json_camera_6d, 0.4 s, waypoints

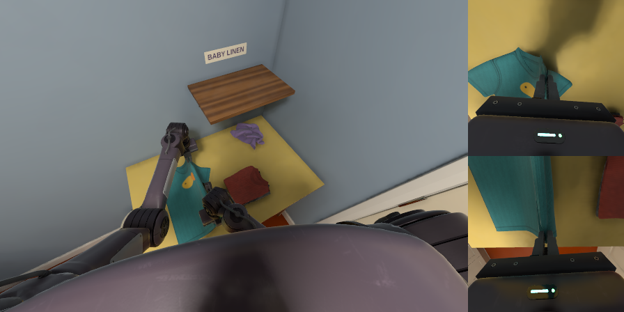R -76 261 640, -10 60 79, 88 -32 35, 5. L -231 18 802, -3 57 82, 89 -36 28, 4. Base. Camera 766, 0 -55 -83
{"right": {"position": [-0.076, 0.261, 0.640], "rotation": [-0.461, -0.737, 0.495, 0.882, -0.315, 0.351], "gripper": 0.005}, "left": {"position": [-0.231, 0.018, 0.802], "rotation": [-0.457, -0.738, 0.497, 0.889, -0.362, 0.279], "gripper": 0.004}, "base": [0.000, 0.000, 0.000]}

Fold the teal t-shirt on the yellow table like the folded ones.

{"right": {"position": [-0.101, 0.254, 0.606], "rotation": [-0.460, -0.735, 0.498, 0.873, -0.273, 0.404], "gripper": 0.007}, "left": {"position": [-0.256, 0.009, 0.767], "rotation": [-0.457, -0.736, 0.499, 0.887, -0.334, 0.320], "gripper": 0.000}, "base": [0.000, 0.000, 0.000]}
